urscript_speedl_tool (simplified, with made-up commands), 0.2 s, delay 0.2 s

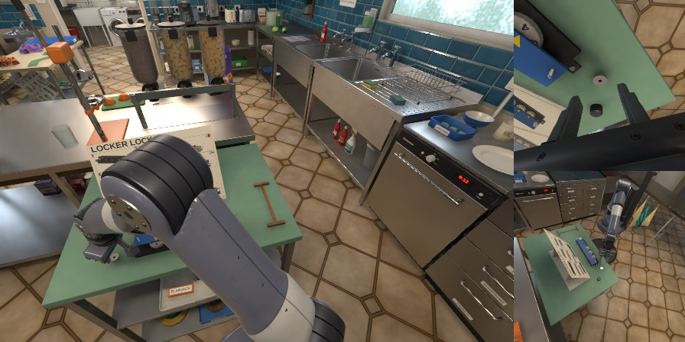R -426 609 328, -35 92 16, -16 11 -98, 50. Base. Camera 693, 0 67 74, 100 0 0

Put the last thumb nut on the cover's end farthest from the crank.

speedl(in_tool([-0.018, 0.000, 0.069, -0.12, 0.46, -0.05]), a=5)
rq_move(139)
set_base([0.000, 0.000, 0.00])
